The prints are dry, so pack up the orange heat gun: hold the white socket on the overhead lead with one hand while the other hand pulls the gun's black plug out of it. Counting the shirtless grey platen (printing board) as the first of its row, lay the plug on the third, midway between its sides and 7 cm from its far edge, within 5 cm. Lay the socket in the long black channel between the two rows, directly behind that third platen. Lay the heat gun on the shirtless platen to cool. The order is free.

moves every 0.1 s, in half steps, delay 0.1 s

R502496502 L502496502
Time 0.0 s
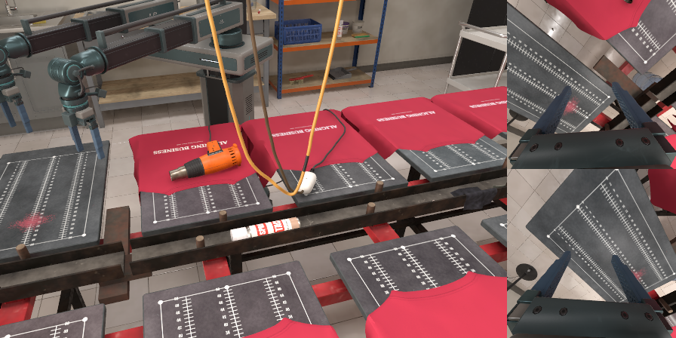C533 R305642528500600501586500450080e317579550 L377642485500600500586500449080e391579507

R517496504500498500500 L515496508498502502500
R541496508500494500500 L536496516498506502500
R570494515500490498500 L559496530496510504500
R595496520500486498500 L581494540495514507500
R609496523498484498500 L595494544495516507500
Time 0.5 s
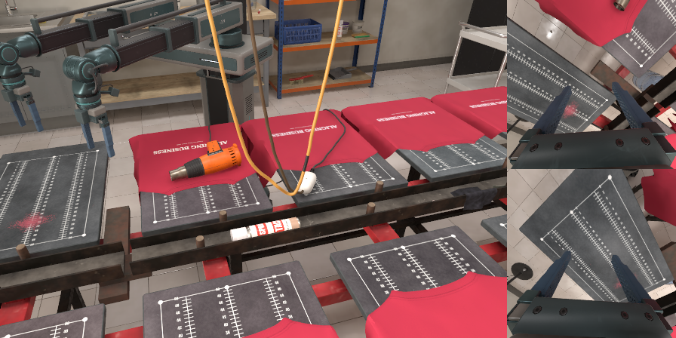C533 R315642530501600501589499454080e324579552 L386642489497600498583501444080e398579512

R611496523498484498500 L595494544495516507500
R611496521500484498500 L595494544495516507500
R611496521500484498500 L595494546493516507500
R609496523500484498500 L593494547492516505500
R609496523500484496500 L593494547494516505500
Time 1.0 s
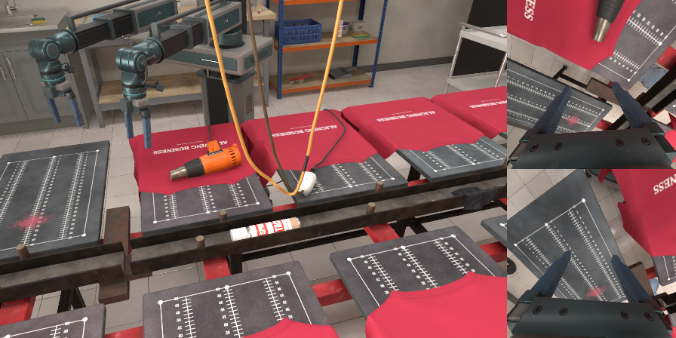C533 R345642536502600500595498468080e349579560 L411641501490599493574503432080e424579528

R609496521500484496500 L593494545495516507500
R609496521500484498500 L595494544495516507500
R609496523500484498500 L593494547495516507500
R611496523500484496500 L593494547494516505500
R609496523500484496500 L591494545494516505500
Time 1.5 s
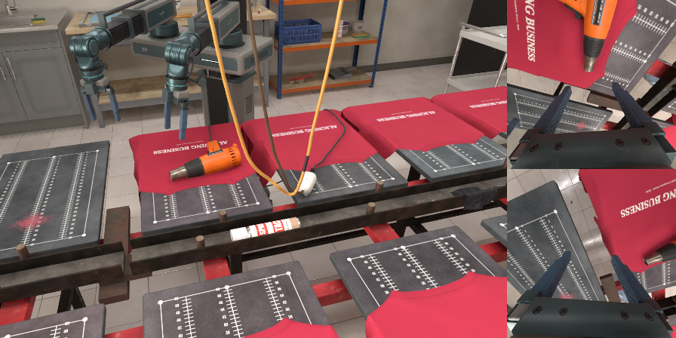C533 R374641542504600500598496483080e373579567 L436640514483598490562503422080e450579544

R609496523500484498500 L593494545495516507500
R607496523500484498500 L593492547495516507500
R607496521500484496500 L591492547494516505500
R607498521500484496500 L591494547494516505500
R607498523500484496500 L591494547494516505500
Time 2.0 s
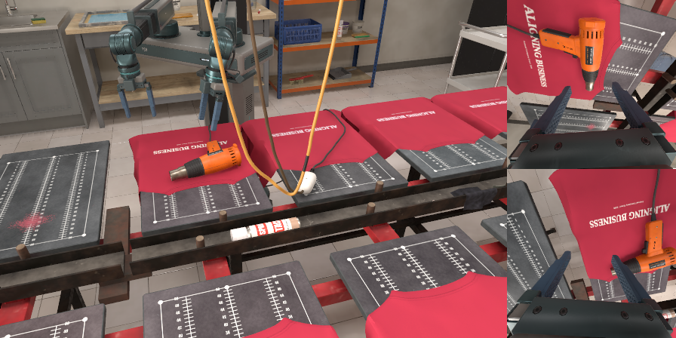C533 R403641548506600501600494498080e397579573 L461639526475596488550502413080e473579558

R611498523500484496500 L583492542494514505500
R609496523500484498500 L564492534496512504500
R609496523500484498500 L539494522498508502500
R607498523500484496500 L515498508
R607498523500484496500 L502498502
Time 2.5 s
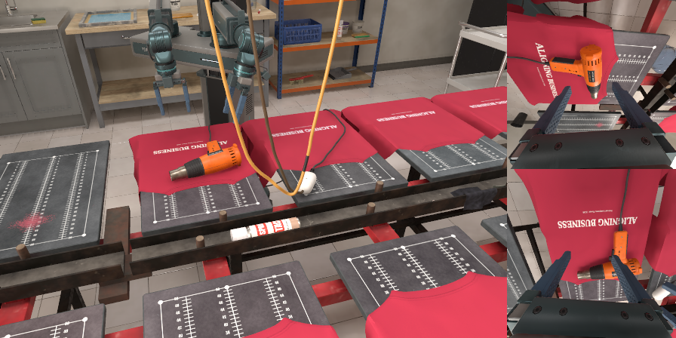C533 R430641554507600502599493511080e420579578 L478638534470594487540500409080e491579568

R605498521500484496500
R597498520500486496500
R576498516500488498500
R545498511
R517498506500498498500
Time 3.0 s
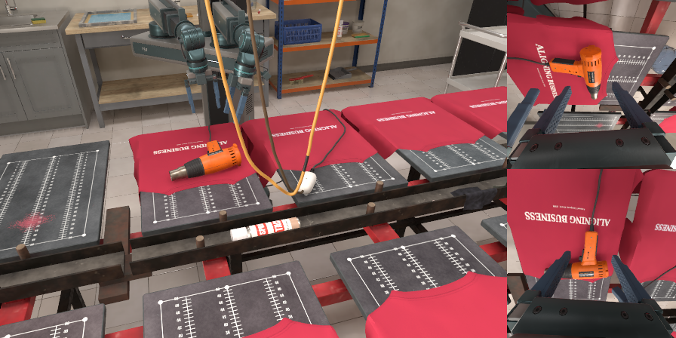C533 R457641559508600503596491525080e440579581 L478638534470595487540500408080e491579567

hold
hold
hold
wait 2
L498498504
R500498502
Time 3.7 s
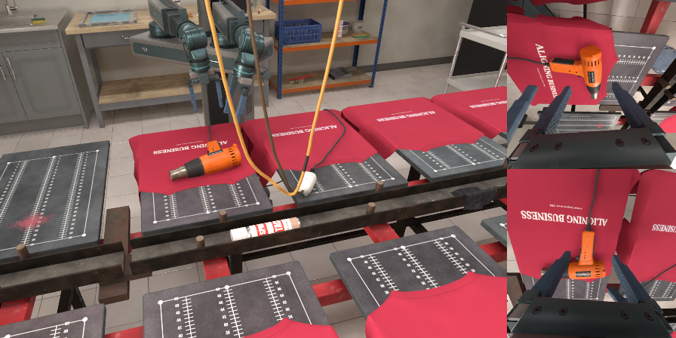C533 R458641560509600503596491525080e442579582 L478638534470595487540500408080e491579567

hold
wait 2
R498502502 L498502502
R498514502e500518500 L498514502e500518502
R498532502e500532500 L498530502e500532502
R498546500e502542500 L500546502e498542500
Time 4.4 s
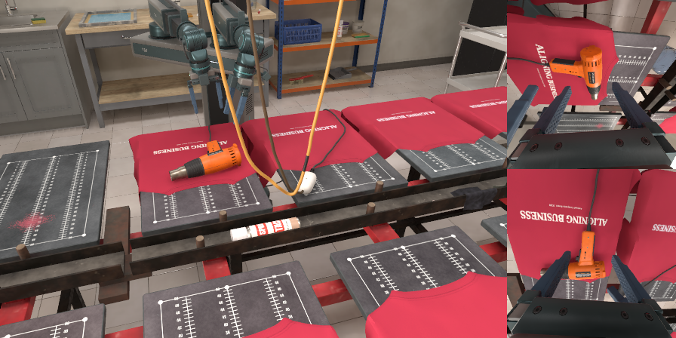C533 R458643560509600503596491525080e442580582 L478639534470595487540500408080e491580568

R498556500e502546500 L500554502e496546498
R500556502e502544502 L498554502e496544498
R500556504e502544502 L498554502e496544500
R498554502e500544502 L498552502e498544500
R498550502e498544500 L498548502e500544502
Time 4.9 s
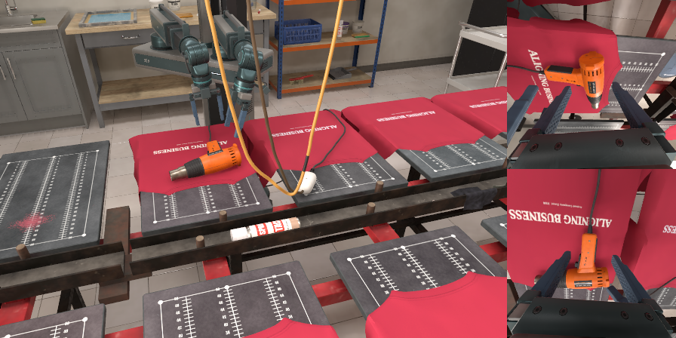C533 R458655560509600502596491526080e442592582 L478652534471595488540500408080e490592567

R498540502e498544500 L498538502e504544504
R498522502e498526500 L500520502e504526504
hold
hold
hold
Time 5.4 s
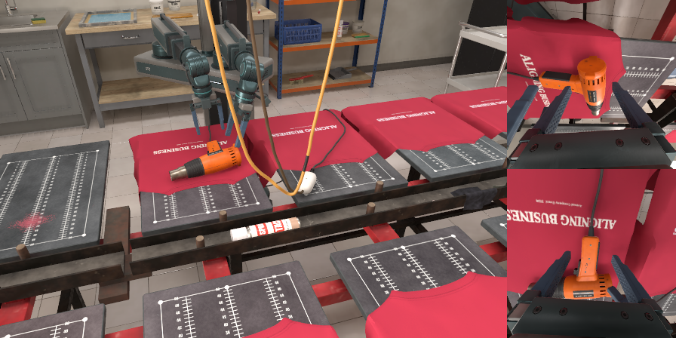C533 R458663560509600503596491525080e442601582 L478660534470595487540500408080e491601568

hold
R504498500 L500498500
R506498497 L500498498500498500500
R508498497500502500500 L502498498
R508498499 L502498498498498500500
